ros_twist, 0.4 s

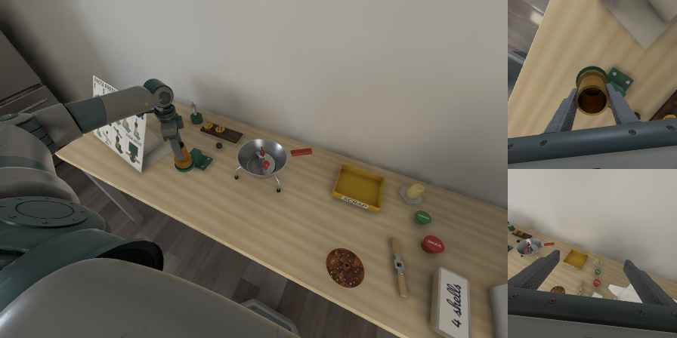R 375 -417 680, 78 29 -55, 32 -95 -5, 128. L 517 571 138, 0 0 -100, 76 65 0, 54. Base. Head 27 51. Camera 121 35 762, 56 29 -78, 45 -89 0

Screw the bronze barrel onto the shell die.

right_twist: {linear: {x: -0.001, y: -0.001, z: 0.000}, angular: {x: 0.00, y: 0.00, z: 0.00}}
right_gripper: {position: 0.128}
left_twist: {linear: {x: -0.001, y: 0.000, z: 0.001}, angular: {x: 0.00, y: 0.00, z: -0.31}}
left_gripper: {position: 0.040}
cmd_vel: {linear: {x: 0.000, y: 0.000}, angular: {z: 0.000}}
head: {pan: 0.00, tilt: 0.00}
